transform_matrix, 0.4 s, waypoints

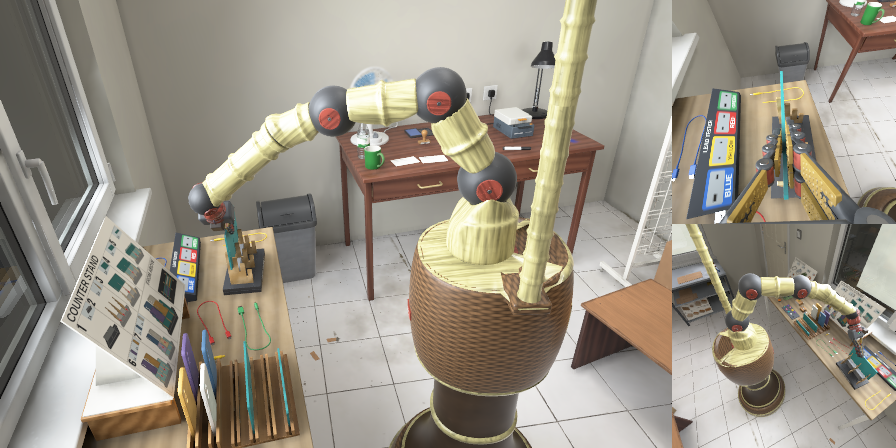R 737 -284 119, 6 -70 -71, -100 -9 0, 4. Base. Camera 325 1002 871, 5 -86 -51, -100 -3 -6
matrix: 0.067 -0.996 0.063 0.737 -0.706 -0.092 -0.702 -0.284 0.705 0.002 -0.710 0.119; gripper: 0.004
base: 0.000 0.000 0.000

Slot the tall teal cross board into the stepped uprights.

matrix: 0.067 -0.996 0.064 0.737 -0.706 -0.093 -0.702 -0.284 0.705 0.002 -0.709 0.114; gripper: 0.000
